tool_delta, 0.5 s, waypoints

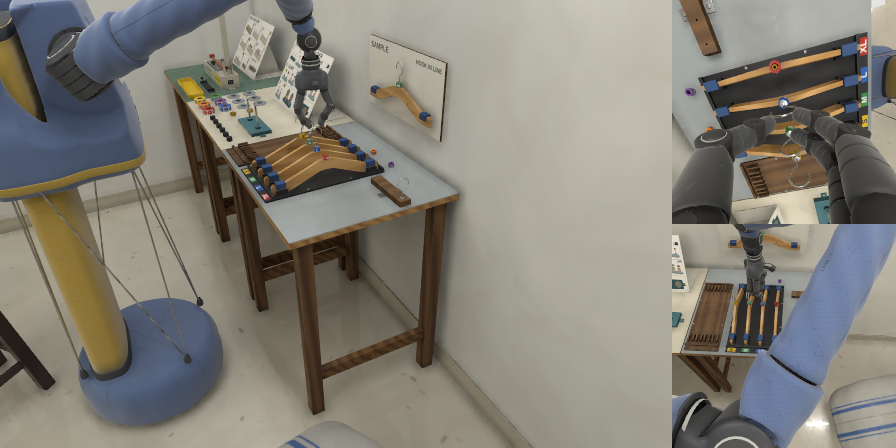R -96 631 1630, 0 100 -1, -99 0 -15, 20, tips 0 -22 177, 15 20 178, -15 20 178. Base. Camera 1651, -2 54 84, 100 4 0

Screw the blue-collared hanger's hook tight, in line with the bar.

R502507519499500420501t500500500i500500500m500501500 B500501500
